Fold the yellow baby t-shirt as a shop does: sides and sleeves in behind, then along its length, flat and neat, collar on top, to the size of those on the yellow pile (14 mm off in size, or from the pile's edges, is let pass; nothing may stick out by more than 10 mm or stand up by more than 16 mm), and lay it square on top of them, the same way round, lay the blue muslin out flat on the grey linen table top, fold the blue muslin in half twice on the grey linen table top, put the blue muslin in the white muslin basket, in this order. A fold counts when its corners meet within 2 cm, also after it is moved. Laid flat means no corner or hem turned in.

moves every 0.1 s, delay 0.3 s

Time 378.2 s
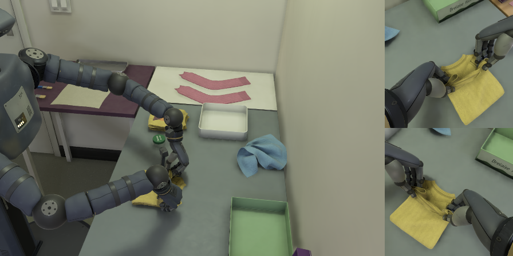C537 R475752475453580538588547510002t515536626i519553626m503553627r487548622l472549609e405703416 L479752504446580473416453528000t515463626i520447626m505449627r487453622l472451609e425698579

R501500500500501498500t503525490i501486495m502492496 L502500500500500498500t502475490i500513495r500499500
R502499500500501496500t502514495i502495498m501500498r500507501l498507501 L503499500500500496500t501486494i500504497m499501497r499492501l499494501
R502499499499500496500t500496498i501511500m501512500r499520502l498518501e499497496 L503499500500500495500t500505498i500488500m499484500r499481501l498484501
R503499499499500496500t499484499i500518500m500516499r500525500l500524500 L503499500499500495500t499517499i499481500m500481500r500475500l500476500
R503499500500500496500t499481499i499520499m500520499l501517500 L503499500499500496500t499521500i500482499m500479499l501483500
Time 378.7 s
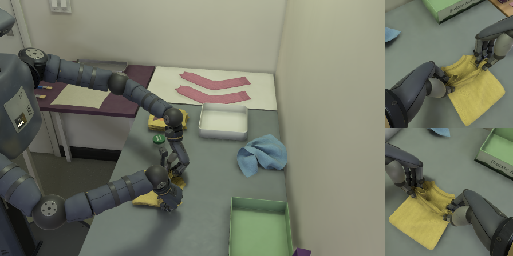C537 R476752475455581538589545509002t515536626i521553626m504553627r487548622l472549609e405703416 L479752504448581473415455528000t515463626i521447626m505449627r487453622l472451609e425698580

R503499501500500495500m500512499r501510498l501509499 L502499499499500496500t500515500i500488499m500489498r501489499l501491499
R503499500500500495500t500495500i500505499l501505499 L503499499499500495500t500505500i500495499l501494499
R503499500500500496500 L503499499500500495500i500499500
R503499500499500496500 L503499499500500496500
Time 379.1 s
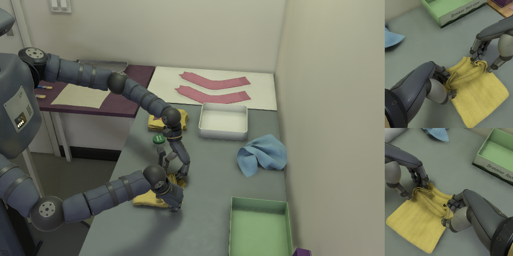C537 R477752475461584537592539509036t515522624i521572626m504572626r487573622l471573610e404702414 L481752504454584472412461528036t515479624i521428626m504427626r487428622l472428610e425698581

R503499500499500495500 L503499499499500496500
R503500500500500495500 L503499500499500496500
R503500500500500496500 L503499499500500495500
R503499500499501496500 L503499499500500495500
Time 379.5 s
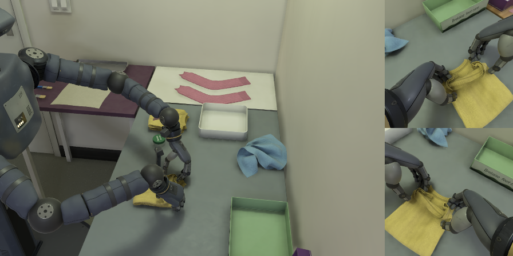C537 R479752475467587537594533508041t515519624i521574625m504575625r487575622l472577609e403703413 L483752504460587472410467529040t515481624i521425625m504425625r488425622l473423609e424698583

R503499500499501495500 L502500500499500496500
R502499500500500497500 L501500500
hold
hold
